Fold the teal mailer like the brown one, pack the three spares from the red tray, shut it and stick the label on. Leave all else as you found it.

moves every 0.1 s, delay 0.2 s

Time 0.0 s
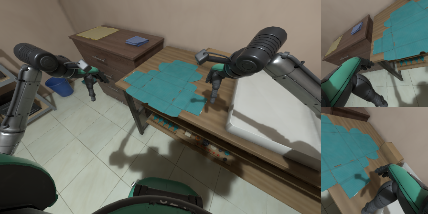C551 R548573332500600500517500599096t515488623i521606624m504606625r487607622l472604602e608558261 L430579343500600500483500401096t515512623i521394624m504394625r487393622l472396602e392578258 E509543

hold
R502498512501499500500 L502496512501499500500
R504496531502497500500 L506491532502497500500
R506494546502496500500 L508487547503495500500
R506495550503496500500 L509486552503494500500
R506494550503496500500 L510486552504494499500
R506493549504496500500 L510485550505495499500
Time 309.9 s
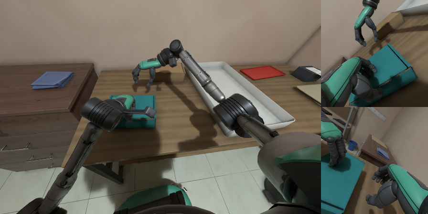C548 R481579366470595491405470503045t515517625i521577625m504576625r488577621l472579609e562564307 L472590322499599516504516401044t516483625i521423625m504424625r488422622l473421609e427598240 E486540

R532486494503513511500
R532491493504513511500 L500501500m500499501
R531495493504513512500 L499495502i500501500
R531497493504514512500 L498488505m499498501
R531498492504514511500 L497479507m499498500
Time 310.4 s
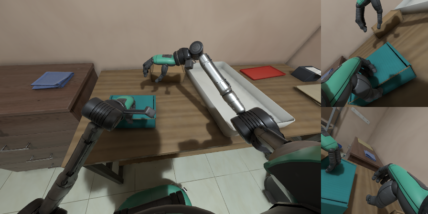C548 R495572364452588506415452521044t515517625i521576625m504576625r488577621l472579609e581574295 L472591322500599515504515401044t516483625i521423625m505425625r488422622l473421609e427598241 E486540

R531499492505514511500 L492474509e490486522
R530499492506514511500 L478470510501502500500e479482521
R529500492506514510500e525510461 L464469510501503500500e476484513
R528500492506513509500 L455473506501505500500
R528500492507513509500 L451477503501505500500
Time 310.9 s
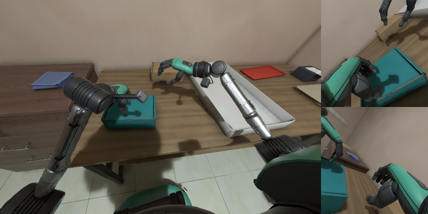C548 R511571361440575528434434535044t515517625i521576625m504576625r488577621l472579609e596582275 L463578326500599515502515401045t516483625i521423625m504423625r488422622l473421609e421592249 E486540

R529501492507514509500 L449481501502506500500
R526501493507513508500 L448483500502506500500
R515501496 L447485500502506500500
R504501500501502502500 L446486500501506500500
R499501501500500500500 L445488500501506500500
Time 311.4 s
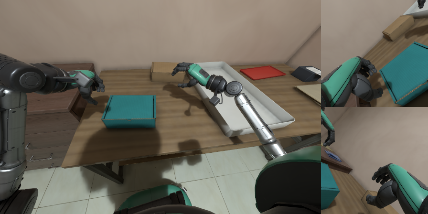C548 R524571359439562549452422539044t515517625i521576625m504576625r488577621l472579609e600587256 L437568327502598518491518402045t516483625i521423625m504423625r488422622l473421609e409588245 E486540

L452489500501505500500
L472493499
hold
R501500500
hold
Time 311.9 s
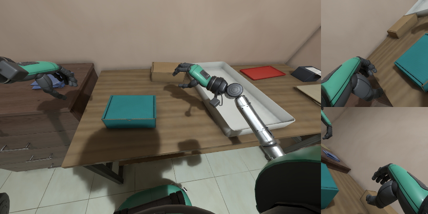C548 R524571359439562549452422539044t515517625i521576625m504576625r488577621l472579609e600587256 L419563327503598519485520403045t515483625i521423625m504423625r487422622l473421609e403585242 E486540

hold
L500500500
E488498
E461493
E427488
E399483
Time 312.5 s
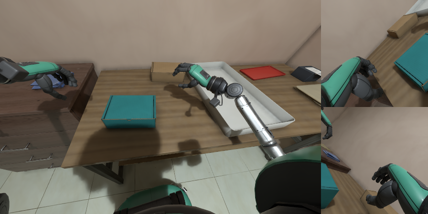C548 R523571359439562549451422539044t515517625i521576625m504576625r488577621l472579609e599587257 L418563326503598519485519403045t515483625i521423625m504423625r487422622l473421609e403585241 E485540

E389482
E401483
E432489
hold
hold
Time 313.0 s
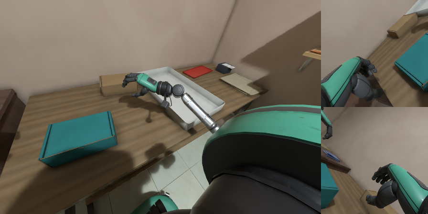C541 R459573353423562513439422510044t515517625i521576625m504576625r488577621l472579609e575590300 L382566275493598518534519408045t515483625i521423625m504423625r487422622l473421609e410587192 E457535

hold
hold
hold
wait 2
B500498500
B500494499
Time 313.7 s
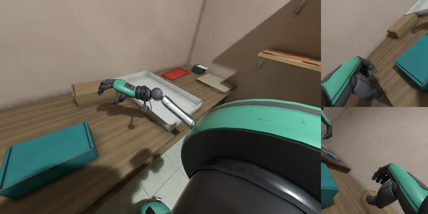C540 R449574349422562507438422505044t515517625i521576625m504576625r488577621l472579609e569590306 L379566265492598518541519411045t515483625i521423625m504423625r487422622l473421609e413587185 E452534

B500488499
B500482498
B500476498
B499471498
B499466498
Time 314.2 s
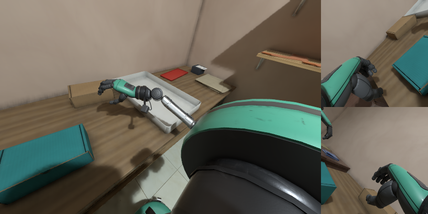C540 R449574349422562507438422505044t515517625i521576625m504576625r488577621l472579609e569590307 L379566265492598518541519411045t515483625i521423625m504423625r487422622l473421609e413587185 E452534

B499461497
B500457496
B500452495
B499448495
B499445495
